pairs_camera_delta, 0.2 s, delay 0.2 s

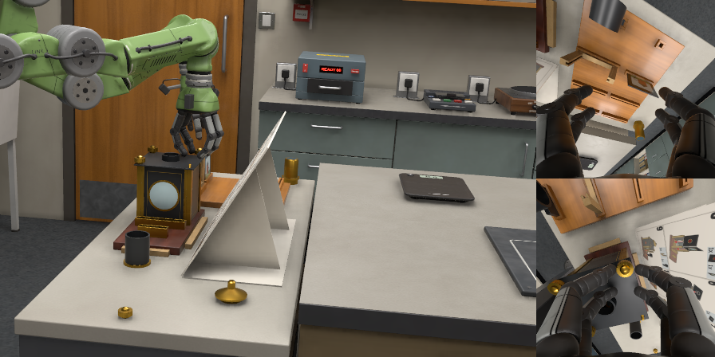R -166 -65 1716, -6 97 25, 93 15 -35, 25, tips 19 -20 147, 18 21 146, -18 20 147, -18 -21 147. L -176 -130 1956, 13 94 31, -30 -26 92, 93, tips 18 54 147, 18 -54 146, -18 -54 147, -18 54 147. Base. Camera 543, 6 -97 -25

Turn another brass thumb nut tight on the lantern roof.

R: position x=+0 y=+0 z=+0 grip=-22 thumb thumb_x=+0 thumb_y=+16 thumb_z=-6 index index_x=+0 index_y=-22 index_z=-8 middle middle_x=+0 middle_y=-23 middle_z=-8 ring ring_x=+0 ring_y=+23 ring_z=-8 | L: position x=+0 y=+0 z=+0 grip=+1 thumb thumb_x=+0 thumb_y=+0 thumb_z=+0 index index_x=+0 index_y=+0 index_z=+0 middle middle_x=+0 middle_y=+0 middle_z=+0 ring ring_x=+0 ring_y=+0 ring_z=+0 | base forward=+0 left=+0 turn_left=+0.0
